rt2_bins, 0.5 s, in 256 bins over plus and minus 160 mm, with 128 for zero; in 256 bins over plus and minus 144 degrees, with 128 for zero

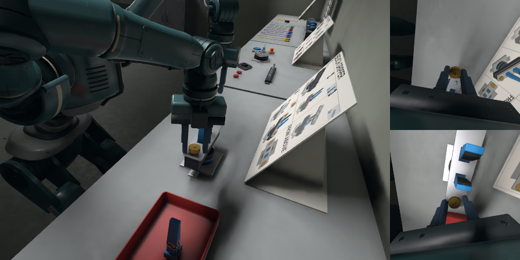R 416 -160 96, 1 -1 -100, 97 25 0, 35. L 425 62 155, 1 -1 -100, 100 -9 1, 26. Base. Camera 485 -604 428, -13 83 -54, 98 20 7

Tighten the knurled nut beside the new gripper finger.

0 128 128 128 128 128 185 173 128 128 128 128 128 128 252 128 128 128
